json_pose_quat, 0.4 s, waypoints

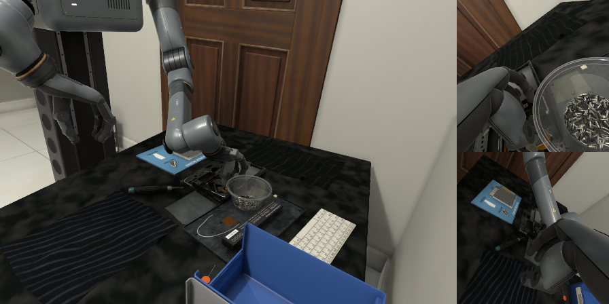R 342 -204 721, 1 0 -100, 21 98 1, 27, tips 17 25 124, 26 69 125, 6 69 125, -15 69 121. L 511 122 521, 12 5 -99, 7 -100 -4, 10, tips 18 -28 108, 26 -65 109, 6 -44 75, -13 -40 67. Base. Camera 883 -468 960, -50 74 -44, 81 59 7
{"right": {"position": [0.342, -0.204, 0.721], "rotation": [0.004, 0.108, 0.994, 0.002], "gripper": 0.027, "thumb": [0.017, 0.025, 0.124], "index": [0.026, 0.069, 0.125], "middle": [0.006, 0.069, 0.125], "ring": [-0.015, 0.069, 0.121]}, "left": {"position": [0.511, 0.122, 0.521], "rotation": [0.023, -0.997, -0.036, -0.061], "gripper": 0.010, "thumb": [0.018, -0.028, 0.108], "index": [0.026, -0.065, 0.109], "middle": [0.006, -0.044, 0.075], "ring": [-0.013, -0.040, 0.067]}, "base": [0.000, 0.000, 0.000]}

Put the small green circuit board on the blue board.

{"right": {"position": [0.341, -0.203, 0.721], "rotation": [0.003, 0.106, 0.994, 0.005], "gripper": 0.028, "index": [0.025, 0.069, 0.125], "ring": [-0.014, 0.068, 0.121]}, "left": {"position": [0.516, 0.123, 0.519], "rotation": [0.018, -0.996, -0.017, -0.089], "gripper": 0.011, "thumb": [0.018, -0.027, 0.108], "index": [0.026, -0.064, 0.109], "middle": [0.006, -0.044, 0.076]}, "base": [0.000, 0.001, 0.000]}
